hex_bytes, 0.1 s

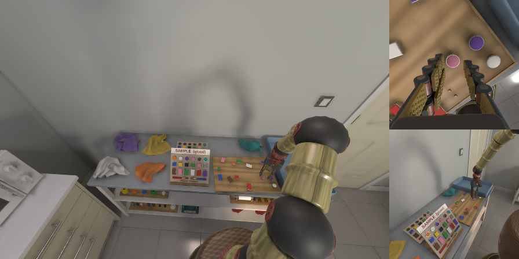R 463 878 486, 0 100 0, 75 0 -66, 31. Base. Camera 1743, 0 69 72, 100 0 0

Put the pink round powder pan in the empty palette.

7FE7FD81E800800800C31800800800
